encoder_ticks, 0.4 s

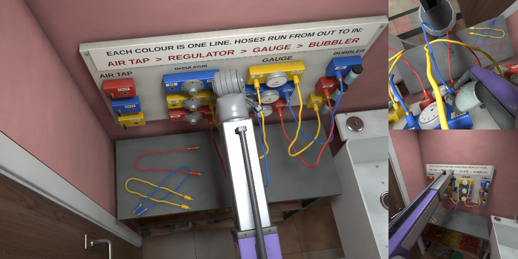R joints 5 104 232 -18 -96 -120, 759 -164 330, 29 -78 -56, -23 51 -83, 0, tips 23 40 120, 16 61 122, 7 33 70, -8 29 64, -17 31 56. Torso joints 686. Base. Camera 327 128 1277, 38 -9 -92, -24 -97 0
2106,3228,232,1847,954,680,0,23,40,120,16,61,122,7,33,70,-8,29,64,-17,31,56,686,0,0,2048

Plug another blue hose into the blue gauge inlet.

2107,3224,236,1846,958,680,0,20,72,100,23,25,105,7,32,70,-8,29,63,-16,31,58,687,0,0,2048
